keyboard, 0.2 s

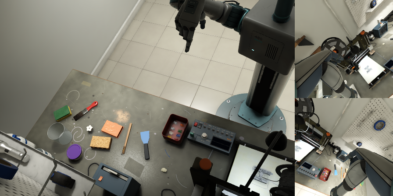R 22 669 600, 0 100 0, -54 0 -84, 65, tips 15 -10 122, 16 103 119, 6 37 89, -9 33 84, -20 34 78. L 367 697 343, 0 100 0, 54 0 84, 93, tips 15 10 122, 21 -103 119, 4 -105 123, -13 -106 119, -28 -102 98. Camera 2063, -18 85 49, 98 21 0

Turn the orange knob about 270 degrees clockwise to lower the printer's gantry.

R> x1 index 0 -1 0 middle 0 -1 -1 ring -1 1 -2 little 0 -1 -2
